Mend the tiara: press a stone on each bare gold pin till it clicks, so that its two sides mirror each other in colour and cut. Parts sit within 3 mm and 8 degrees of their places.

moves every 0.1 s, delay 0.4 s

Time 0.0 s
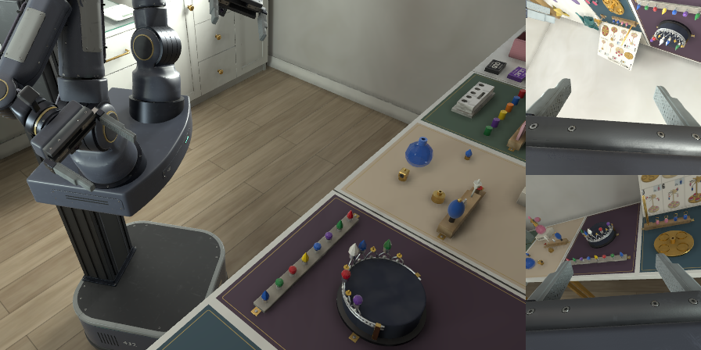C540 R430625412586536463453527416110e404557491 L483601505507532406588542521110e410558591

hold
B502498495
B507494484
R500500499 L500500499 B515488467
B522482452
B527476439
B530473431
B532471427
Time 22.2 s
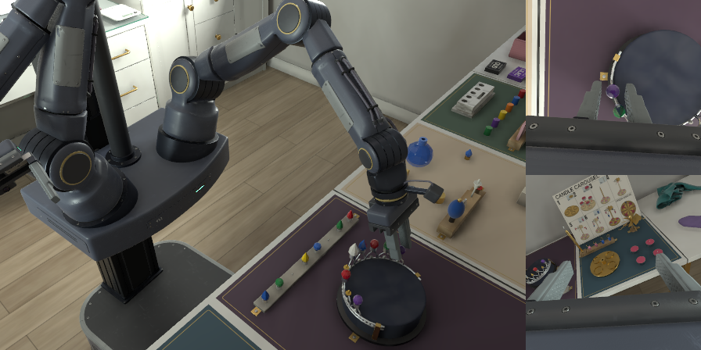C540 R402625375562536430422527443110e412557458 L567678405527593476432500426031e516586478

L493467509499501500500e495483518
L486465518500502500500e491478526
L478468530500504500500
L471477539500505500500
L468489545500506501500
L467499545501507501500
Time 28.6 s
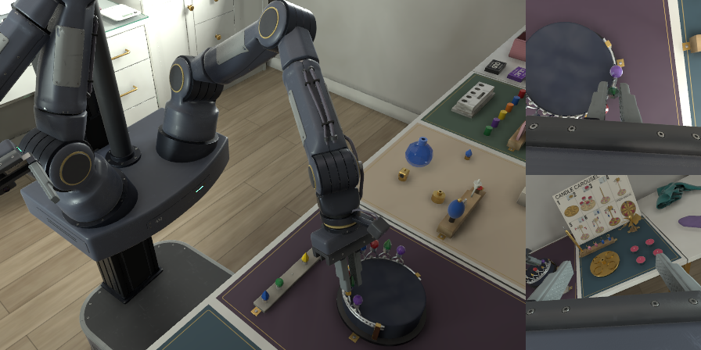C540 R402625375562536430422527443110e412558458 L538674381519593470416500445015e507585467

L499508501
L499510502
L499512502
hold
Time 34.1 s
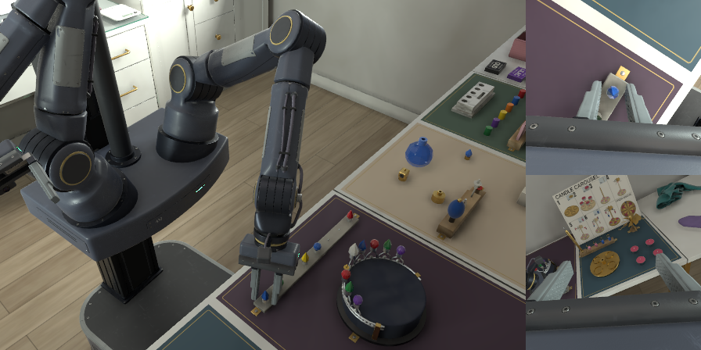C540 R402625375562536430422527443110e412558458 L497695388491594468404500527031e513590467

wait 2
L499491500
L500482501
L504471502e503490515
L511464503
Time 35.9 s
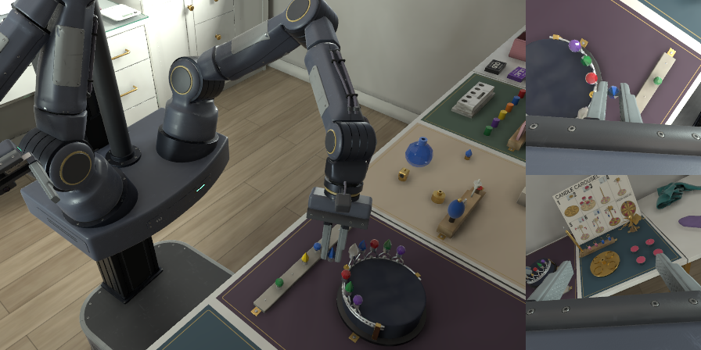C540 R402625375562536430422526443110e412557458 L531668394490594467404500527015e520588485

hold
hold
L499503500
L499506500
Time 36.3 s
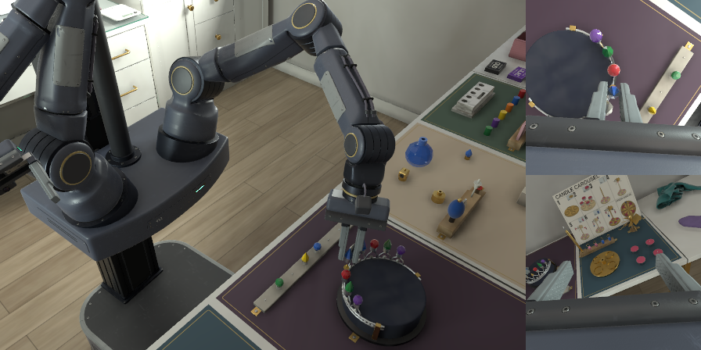C540 R402625375562536430422526443110e412557458 L537671395490594467404500527015e523592486

L499509500
L499508501
L499508501
L499508501
L499509501
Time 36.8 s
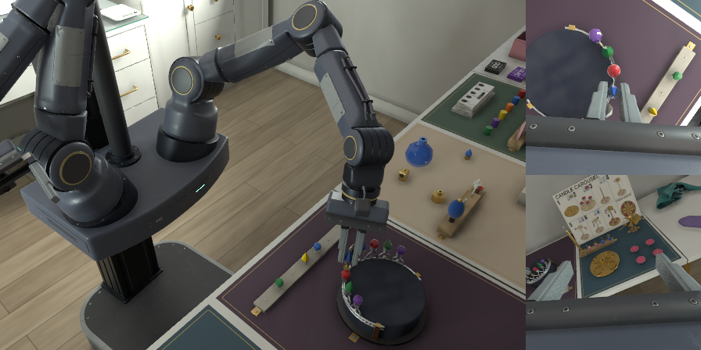C540 R402625375562536430422526443110e412557458 L537672394491594467404500527015e523592485

L499508501
L500510502
L500512502
hold
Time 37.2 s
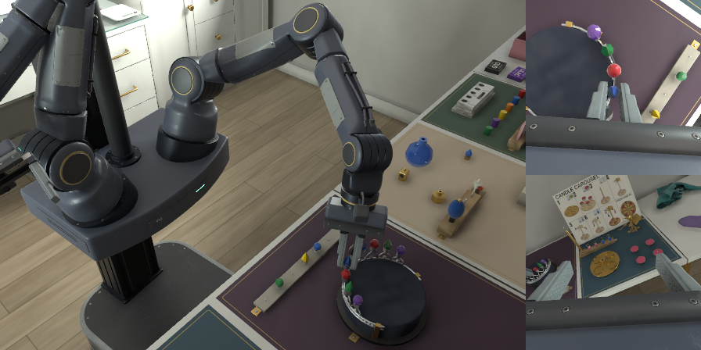C540 R402625375562536430422526443110e412557458 L537675394491594467404500527015e524594485

hold
L499504501
L499498501
L499497500
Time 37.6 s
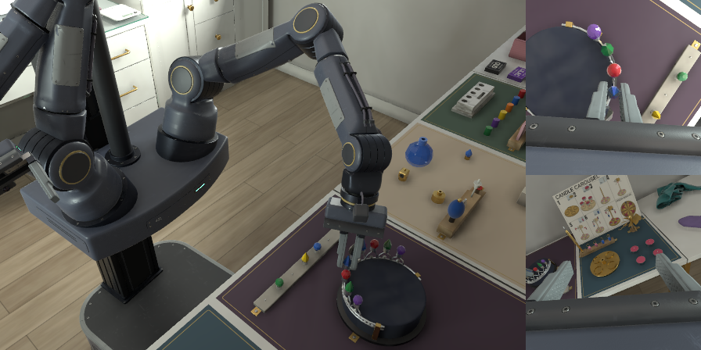C540 R402625375562536430422527443110e412557457 L537676395491594466404500527016e524594485

L499496500
hold
hold
L499499501
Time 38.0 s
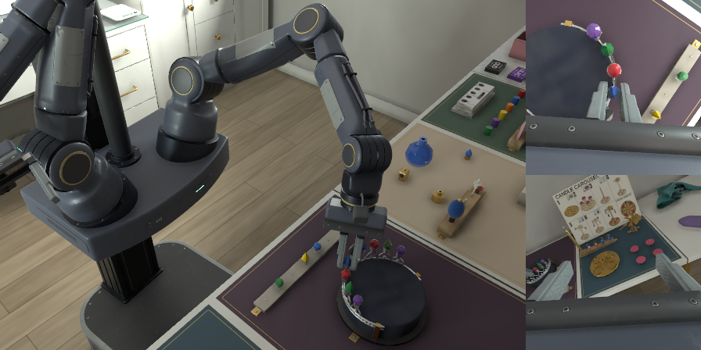C540 R402625375562536430422527443110e412557458 L537676395491594467404500527015e524594485

hold
hold
hold
hold
hold
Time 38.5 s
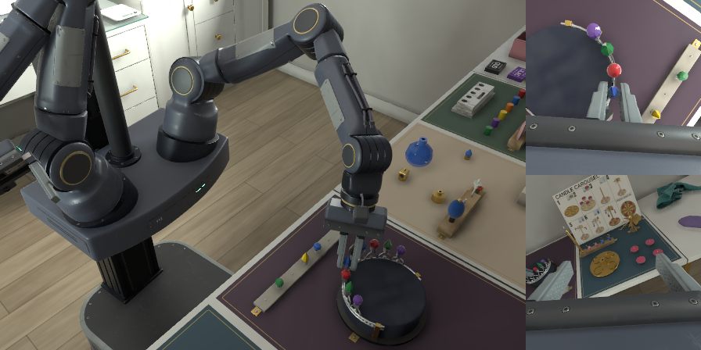C540 R402625375562536430422526443110e412557458 L537676395491594467404500527015e524594485

hold
hold
L499499501500500500516
hold
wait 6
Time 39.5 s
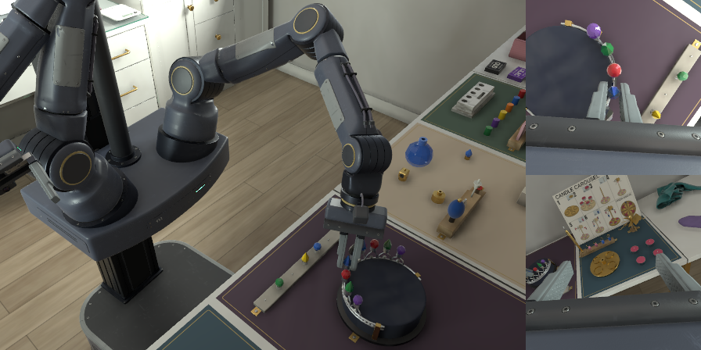C540 R402625375562536430422526443110e412557458 L537676395491594467404500527022e524594485

L499488500
L499476500
L497462502
L495456506
L489452514
L482456523
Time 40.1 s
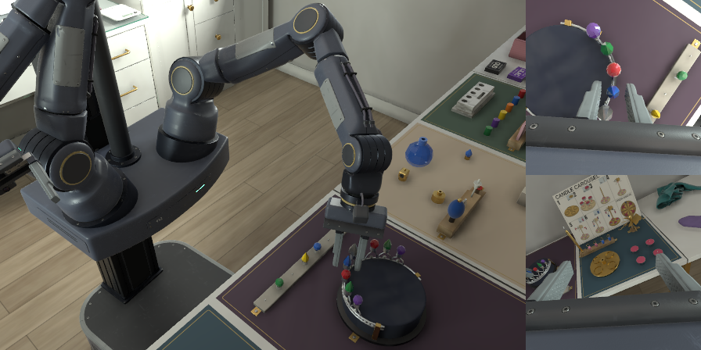C540 R402625375562536430422526443110e412557458 L537675395491594467404500527031e524593485

L476466533
L472475538
L470483540
L472489538
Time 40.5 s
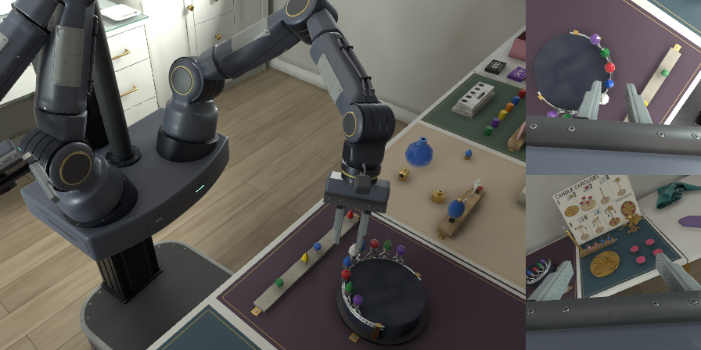C540 R402625375562536430422526443110e412557458 L535658397491594467404500527031e520585490

L477494530
L484497521
L491498511
hold
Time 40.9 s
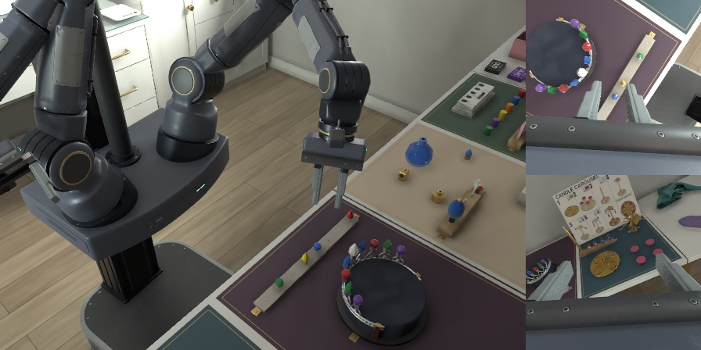C540 R402625375562536430422526443110e412557458 L525647411491594467404500527031e512573504

hold
L499500500
hold
hold
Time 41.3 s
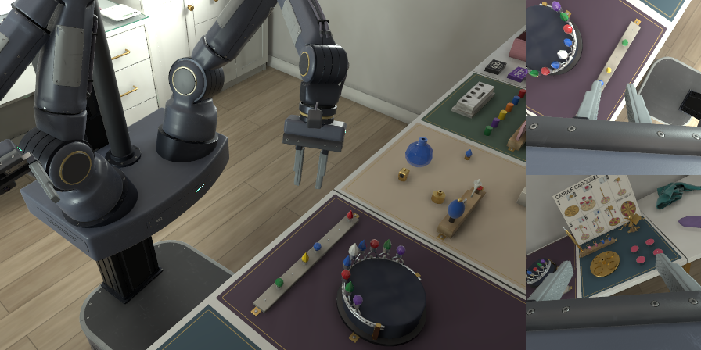C540 R402625375562536430422526443110e412557458 L518645421491594467404500527031e506568513

hold
hold
hold
hold
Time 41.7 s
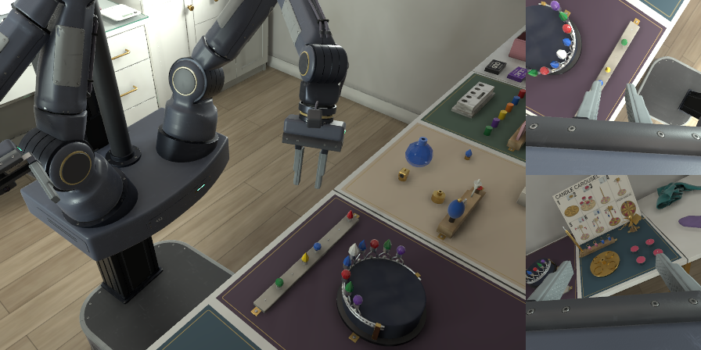C540 R402625375562536430422526443110e412557458 L518645421491594467404500527031e506568513

hold
hold
hold
hold
